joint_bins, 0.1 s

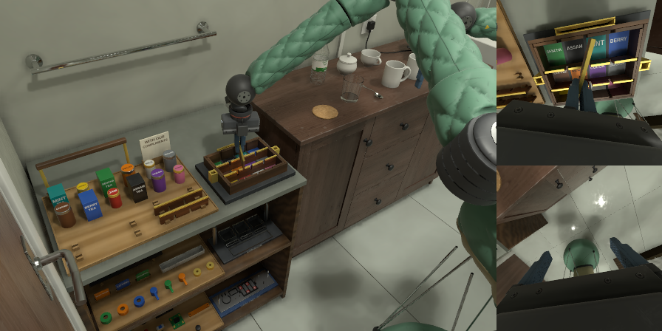R joints 83 44 -78 123 -91 99 -102, 631 -116 1018, 0 0 -100, 0 -100 0, 110. L joints 111 -14 128 112 81 52 88, 641 538 853, 0 1 -100, -8 -100 -1, 4. Torso joints 648. Base. Camera -303 789 1609, 73 -22 -65, -26 -96 3

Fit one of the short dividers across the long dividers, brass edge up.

128 128 128 128 128 128 128 255 128 122 128 129 129 129 147 1 128 128 128 128
